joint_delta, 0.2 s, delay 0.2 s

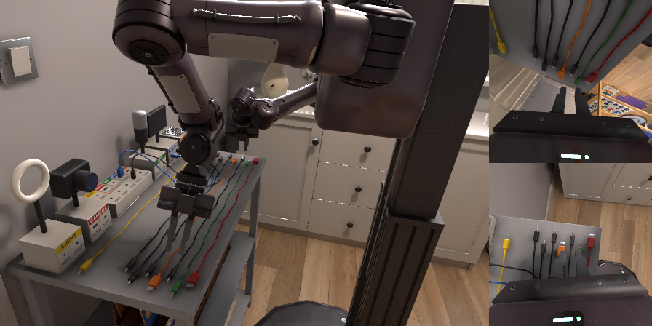R joints 6 47 -49 115 61 -107 69, 377 -309 74, 9 -42 -90, -98 -20 0, 18. L joints 96 19 -136 109 -78 -13 108, 378 246 80, 6 52 -85, -95 -23 -21, 17. Torso joints 785. Base. Camera 125 759 567, 19 -87 -45, -97 -24 5

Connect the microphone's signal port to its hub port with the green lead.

R491490485466534479588500 L428399434405458531370500 B500500500
